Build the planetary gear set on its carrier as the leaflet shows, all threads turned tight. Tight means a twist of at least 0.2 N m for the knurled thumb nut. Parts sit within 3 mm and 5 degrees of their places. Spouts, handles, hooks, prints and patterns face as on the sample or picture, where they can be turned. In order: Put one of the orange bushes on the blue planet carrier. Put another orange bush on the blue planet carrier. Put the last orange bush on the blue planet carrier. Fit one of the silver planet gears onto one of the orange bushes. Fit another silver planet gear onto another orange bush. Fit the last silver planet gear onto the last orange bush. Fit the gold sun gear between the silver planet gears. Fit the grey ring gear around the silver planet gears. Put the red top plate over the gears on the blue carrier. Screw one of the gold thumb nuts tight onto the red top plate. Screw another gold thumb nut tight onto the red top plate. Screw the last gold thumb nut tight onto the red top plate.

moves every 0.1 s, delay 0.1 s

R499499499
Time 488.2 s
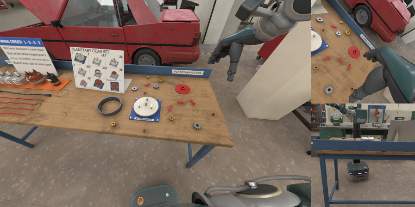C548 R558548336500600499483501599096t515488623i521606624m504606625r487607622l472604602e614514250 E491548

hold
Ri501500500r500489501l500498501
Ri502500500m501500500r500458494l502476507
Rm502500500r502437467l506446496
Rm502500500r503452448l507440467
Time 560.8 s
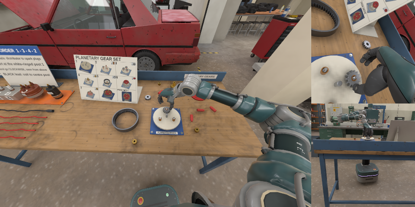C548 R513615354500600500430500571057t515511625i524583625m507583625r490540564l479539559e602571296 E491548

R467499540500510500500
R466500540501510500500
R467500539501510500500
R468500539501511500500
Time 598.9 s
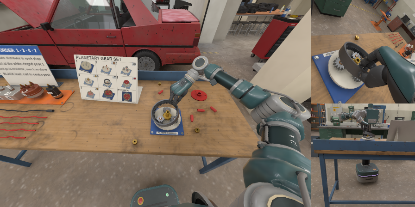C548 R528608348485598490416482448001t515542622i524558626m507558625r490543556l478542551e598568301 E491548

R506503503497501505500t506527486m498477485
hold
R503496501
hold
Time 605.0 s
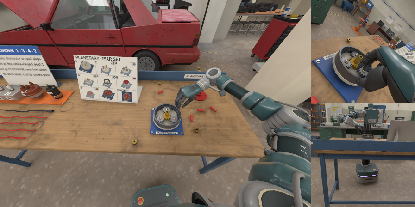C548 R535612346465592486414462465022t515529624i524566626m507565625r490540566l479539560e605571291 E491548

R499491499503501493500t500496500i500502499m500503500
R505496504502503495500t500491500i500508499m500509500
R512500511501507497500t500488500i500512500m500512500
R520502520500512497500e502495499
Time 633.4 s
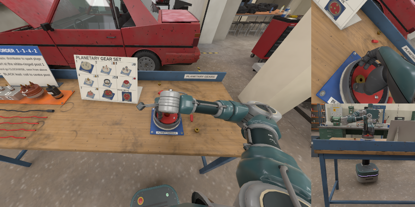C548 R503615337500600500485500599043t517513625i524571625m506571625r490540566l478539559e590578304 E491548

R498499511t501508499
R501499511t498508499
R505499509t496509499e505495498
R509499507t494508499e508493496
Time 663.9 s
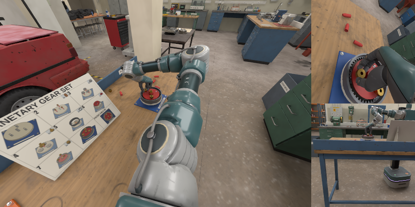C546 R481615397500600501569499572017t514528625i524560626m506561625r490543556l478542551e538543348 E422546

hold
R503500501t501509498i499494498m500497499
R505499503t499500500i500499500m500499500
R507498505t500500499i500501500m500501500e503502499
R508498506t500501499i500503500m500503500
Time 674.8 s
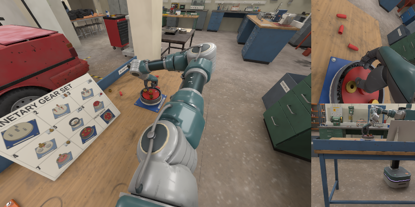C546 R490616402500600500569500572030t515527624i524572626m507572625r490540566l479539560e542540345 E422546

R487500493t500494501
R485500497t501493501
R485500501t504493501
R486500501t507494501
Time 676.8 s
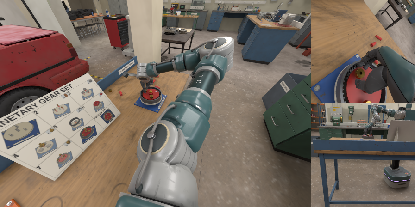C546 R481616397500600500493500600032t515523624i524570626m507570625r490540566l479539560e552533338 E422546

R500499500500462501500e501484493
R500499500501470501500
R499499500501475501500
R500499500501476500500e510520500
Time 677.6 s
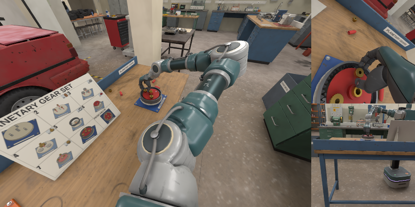C546 R481616398500600500415500553030t516525624i524570626m507570625r490540566l479539560e560538334 E422546

R500501498500472500500t499503500i500494500m500495500
R500499498501480500500t499497500i500494500m500495500
R499499499501491500500t499500500i500498499m500499500
R500499498500507499500t500506499i499496499m500497499r500501499l500500499
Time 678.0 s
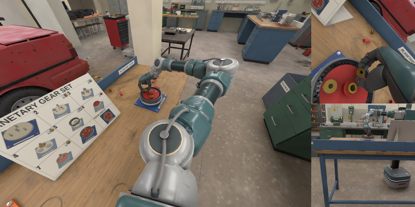C546 R481616397499600500401499517022t515527624i524565626m507565625r490540566l479539560e559549336 E422546

R500499499500521500500t501512497i499494498m499496498r500500497l500500497
R500499499500528500500t501508498i499495498r500500497
R500499499500529500500t502508498r500500497l501500497
R500499499500529500500i499494498m500497499r500500497e491466499
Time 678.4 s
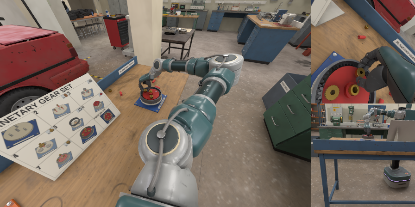C546 R481616397500600500406500534019t514529624i524564626m506563625r490540564l479540558e561543334 E422546

R499498500500528500500r500500497l501501498
R499499499500526500500t502509498i499493498m500497499r500500497l500500498e484472503
R498499498500525500500r500501497l500500498e490486503
R499499499500525501500t502510497l500500498
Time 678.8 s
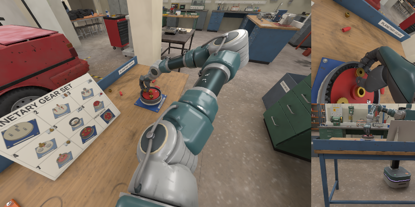C546 R482616397501600500431501572018t515529624i524564625m506562624r490540560l479540554e556528334 E422546

R499500499500530501500t502511497i498493498m500497499r500501498l500501498
R499499499500537500500t503513497i498492498m500496499
R499499499500543500500r500501499l500501499
R499500500500546500500l500501499
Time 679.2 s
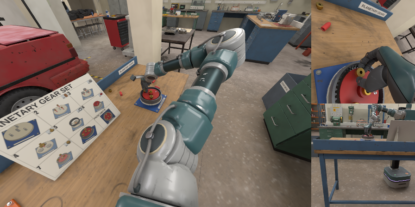C546 R481617397500600500468500595018t514529624i524563625m506561624r490541557l479541552e554529336 E422546

R499500500500548500500r499501499e477522521
R499500500499549500500
R499500500499546500500t504515496m500498499r499501499
R499500499499538500500
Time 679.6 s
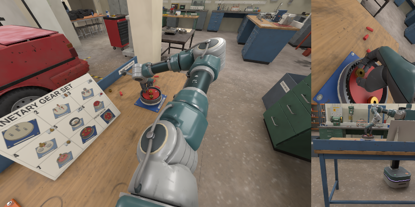C546 R481616397499600500535500594018t513528624i524562625m506561624r490542556l478542551e545537344 E422546

R499500499500526500500t503508498i499497499m500499499
R499500500500510499500t501501500i500499500m500499500
R500499500499496499500t501499500i500501500m500501500r500499500
R500499499499485500500t501498500i500502500m500501500
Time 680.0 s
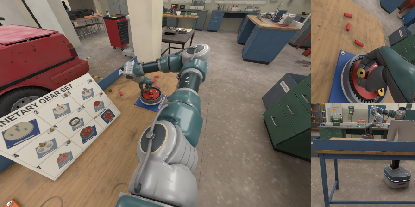C546 R481616397500600501567499574019t512528624i524563625m505562624r489543556l478542551e538542348 E422546

R500500499500474500500t501498500i500503500m500502500
R500499499500463500500t501498500i500503500m500502500
R501498498500456500500t501496500i500505500m500506500r500500503l500499501
R501497498500453500500t502498500r500499504l501498505e528484479
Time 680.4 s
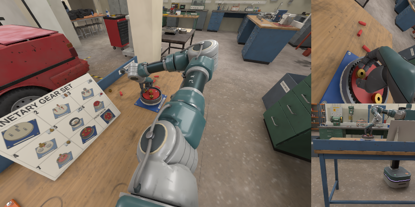C546 R481616397500600500537500593025t513525624i524566625m506564625r490542556l478542551e545537344 E422546

R500498498500452500500i500503500m501505501r500499507l500499504
R500499499500452501500l500499502
R500499499500457501500r500500504l501498503e505480489
R500499500501466501500
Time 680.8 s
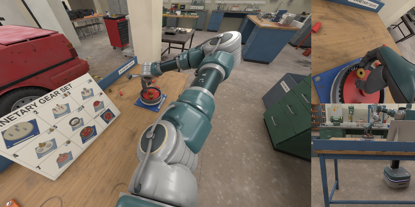C546 R481616397501600499469501595032t515523624i524570625m506570625r490540563l478540555e554530336 E422546

R499499500501473500500r500500502
R500500500501477500500l500500501
R501500500500476500500r500500501l500501501e514526500
R501500499500474500500
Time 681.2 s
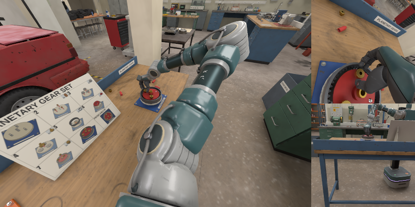C546 R481616397501600500432500573032t515523624i524570625m506570625r490540565l479538558e554525334 E422546

R500501498500472500500l500501501
R500502498500471500500t500502500i500498500m500497500
R499502498500471500500t499503500i500492500m500495500
R499501498501473500500t499503500i500491500m500494499
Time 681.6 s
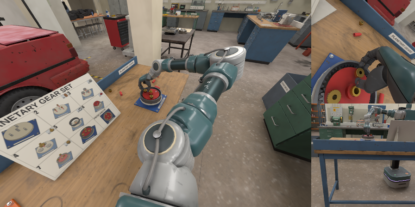C546 R481616397500600500409500541028t516526624i524570625m506570626r490540566l478539559e560541335 E422546

R499500498501481500500t499499501i500495500m500494500
R500499499t499497500i500501500m500495500
R500499499500509500500t500503499i500498499m500500499
R501499499500522500500t500509498i499495499m500499499r500500498l501500498
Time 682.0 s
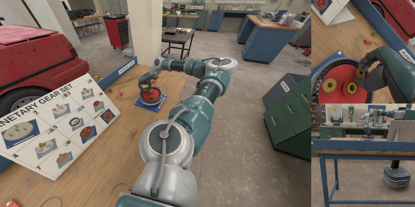C546 R481616397500600500401500515022t516527624i524564626m506563626r490540566l478539559e559549336 E422546

R501499499500528500500t501511498i499494499m500498499r500500497
R500499499500529500500t501508498m500497499r500500497l501500497
R499499500500529500500t502508498i499492498m499495498r500500497
R499499500500528500500r500500497l501500498
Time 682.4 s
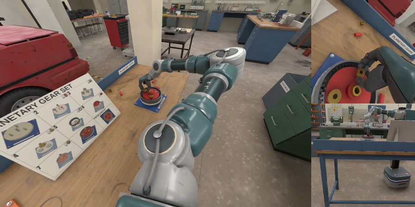C546 R481616397500600500411500545019t515530624i524564626m507564625r490540564l479539557e559538334 E422546

R499499499500525500500t502509498r500500497l500500498e479466503
R499499499500523500500m500498500r500500497l500500498e486483503
R499499499500523501500t502511497r500501497l500501498
R499500499500528501500m500498499l500501498
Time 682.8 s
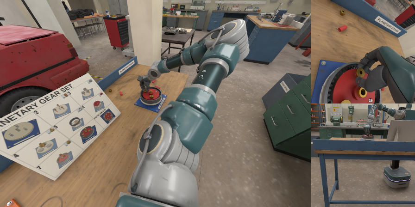C546 R482617397501600500434500575018t515529624i524563626m506562624r490540560l479539554e553524335 E422546

R499500499500535500500t502512497m500497499r500501498l500501498
R499500499500541500500t503513497i498493498r500501498
R499500499500546500500t503514496i498492497l500501499
R500500500500548500500m500496498r500501499
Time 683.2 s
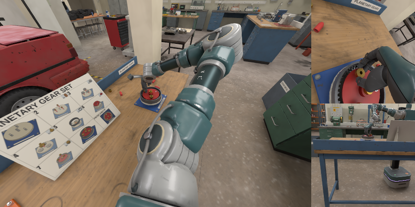C546 R481616397500600500480500598018t514529624i524562626m506562625r490541557l478541552e551527337 E422546

R500500500499549500500t504514496r500502499
R500500499499547500500t506514496e474527521
R500500499499539499500
R500499499499529499500
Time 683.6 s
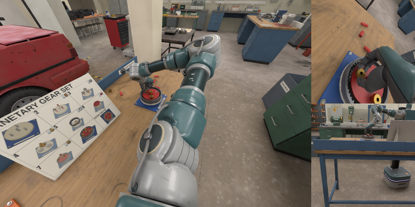C546 R481616397499600500547500588018t512529624i524561625m506562624r490543556l478542551e542536345 E422546

R501499498500516500500
R501500498500506500500t509514496i499494498
hold
hold
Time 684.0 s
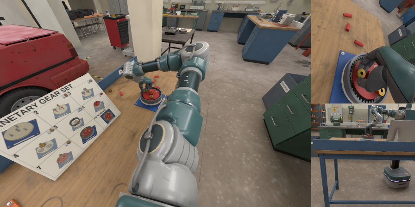C546 R481616397500600501569500573018t512529624i524561625m506563625r490543556l478542551e538540348 E422546

hold
Rt510514496i498494498
hold
R502500499
hold
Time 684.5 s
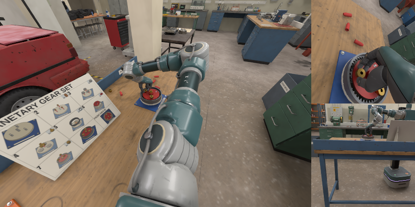C546 R481617397500600500569500573018t513529624i525561625m506563625r490543556l478542551e537540348 E422546

hold
R501499499500499500500t508513497
R501499499500495500500t504506499i499497499m500498499
R501499499500487500500t500499500i500501500m500501500
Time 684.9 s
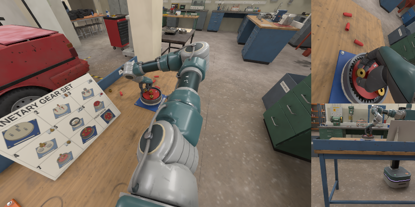C546 R482616397500600500568500573018t514529624i525562625m506563624r490543556l478542551e538540348 E422546

R501499499500478500500
R501499499501466500500t500499500i500502500m500502500
R501498499501456500500t500499500i500502500m500503500
R501499499500451500500t500497500i500504500m500504500
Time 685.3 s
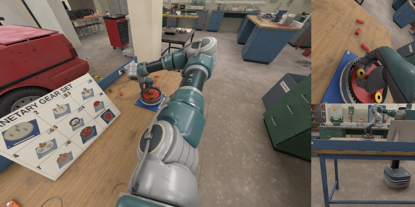C546 R482617397500600500541500591022t514526624i525563625m506564624r490543556l478542551e543535344 E422546

R500500499500451500500t501501500i499498500m500498501r500497510l501498509
R499500499501458500500t501501500i499496500
R499498499501467501500t501501500m500496500
R499498499501480501500i500501500m500495500
